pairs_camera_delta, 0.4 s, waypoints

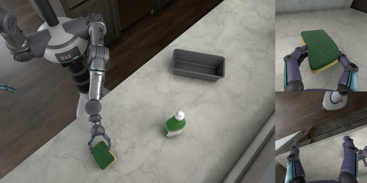R -492 15 639, 2 48 88, 89 -41 20, 83, tips 0 -50 96, 8 49 97, -8 49 97. L -149 234 722, 18 98 -4, -98 18 -7, 55, tips 0 36 96, 8 -30 97, -8 -30 97. Camera 1710, -2 -48 -88

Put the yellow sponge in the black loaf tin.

R: position x=+0 y=+0 z=+0 | L: position x=+54 y=-78 z=-15 rotation rx=+3.1 ry=-2.9 rz=-3.9 grip=-18 thumb thumb_x=+0 thumb_y=-6 thumb_z=+0 index index_x=+0 index_y=+7 index_z=+0 middle middle_x=+0 middle_y=+6 middle_z=+0
